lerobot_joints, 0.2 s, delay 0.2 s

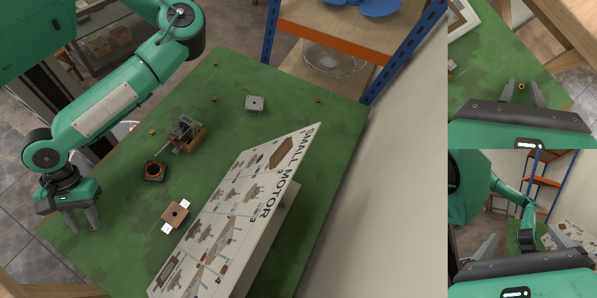R joints -26 49 44 133 -37 75 -82, 323 -310 329, 14 99 -7, 90 -10 42, 110. L joints 75 -6 -102 95 -132 65 62, 454 -251 46, 32 -38 -87, -76 -65 0, 34. Torso joints 638. Base. Camera 795 -176 617, -27 42 -87, 84 54 0
{"right_j1.pos": -26.3, "right_j2.pos": 48.7, "right_j3.pos": 43.8, "right_j4.pos": 132.7, "right_j5.pos": -37.0, "right_j6.pos": 75.0, "right_j7.pos": -81.9, "right_grip.pos": 100, "left_j1.pos": 75.3, "left_j2.pos": -6.0, "left_j3.pos": -102.4, "left_j4.pos": 94.7, "left_j5.pos": -131.8, "left_j6.pos": 64.6, "left_j7.pos": 61.8, "left_grip.pos": 30, "t1.pos": 637.9, "forward.pos": 0.0, "left.pos": 0.0, "turn_left.pos": 0.0}

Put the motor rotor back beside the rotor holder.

{"right_j1.pos": -26.3, "right_j2.pos": 48.7, "right_j3.pos": 43.8, "right_j4.pos": 132.7, "right_j5.pos": -37.0, "right_j6.pos": 75.0, "right_j7.pos": -81.9, "right_grip.pos": 100, "left_j1.pos": 80.6, "left_j2.pos": -5.2, "left_j3.pos": -102.5, "left_j4.pos": 93.8, "left_j5.pos": -114.5, "left_j6.pos": 71.9, "left_j7.pos": 46.1, "left_grip.pos": 30, "t1.pos": 637.9, "forward.pos": -0.2, "left.pos": 0.0, "turn_left.pos": 0.0}
